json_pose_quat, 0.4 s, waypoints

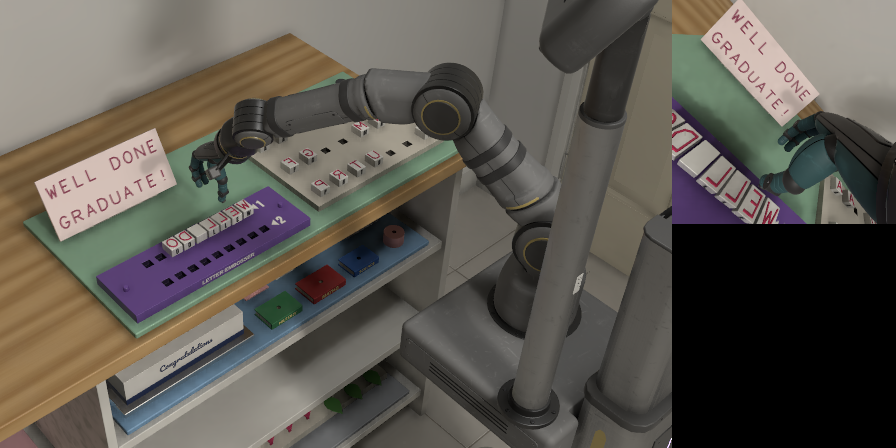R 575 258 79, 0 0 -100, 100 3 0, 43, tips 12 11 105, 18 67 105, 4 67 105. Base. Camera -519 987 1146, 55 -51 -66, -66 -75 3
{"arm": {"position": [0.575, 0.258, 0.079], "rotation": [0.000, 0.696, 0.718, 0.001], "gripper": 0.043, "thumb": [0.012, 0.011, 0.105], "index": [0.018, 0.067, 0.105], "middle": [0.004, 0.067, 0.105]}, "base": [0.000, 0.000, 0.000]}

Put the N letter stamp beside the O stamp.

{"arm": {"position": [0.610, 0.080, 0.079], "index": [0.018, 0.066, 0.105], "middle": [0.004, 0.068, 0.105]}}
